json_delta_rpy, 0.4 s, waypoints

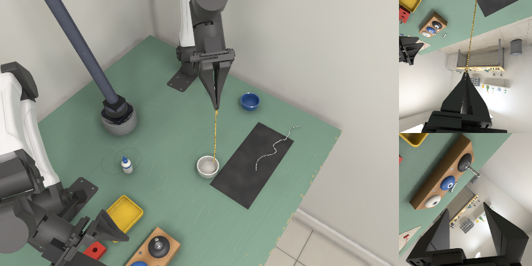R 277 -320 124, 87 13 -48, 20 80 57, 75. L 321 1 284, 54 -59 -60, 77 64 5, 3. Camera 522 -388 795, -31 49 -81, 85 53 0

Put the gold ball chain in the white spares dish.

{"left": {"position": {"x": -10.0, "y": -4.1, "z": 1.5}, "rotation": {"roll": 0.4, "pitch": 0.3, "yaw": 0.0}, "grip": 0.03}}
